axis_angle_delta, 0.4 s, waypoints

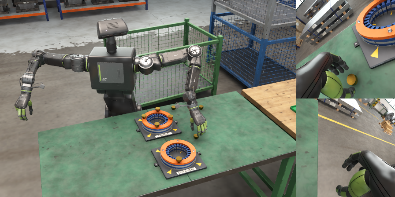R 338 -478 168, 0 1 -100, 99 -17 0, 46, tips 15 17 125, 23 77 125, 6 77 125, -10 41 66, -21 39 60. L 275 544 54, 0 1 -100, -83 -56 0, 46, tips 15 -16 124, 21 -77 125, 4 -77 125, -13 -78 121, -28 -80 109. Base. Camera 1765 396 1217, -84 -8 -53, -9 100 -1

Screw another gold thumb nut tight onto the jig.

right position: 0.0 0.0 0.0; gripper: 4.5; thumb: 0.0 0.0 0.0; index: 0.0 0.0 0.0; middle: 0.0 0.0 -0.1; ring: 0.0 0.0 0.0; little: 0.0 0.0 0.0
left position: 0.2 0.1 -3.0; gripper: 4.6; thumb: 0.0 0.0 0.0; index: 0.0 0.0 0.0; middle: 0.0 0.0 0.0; ring: 0.0 0.0 0.0; little: 0.0 0.0 0.0
base: 0.0 0.0 0.0
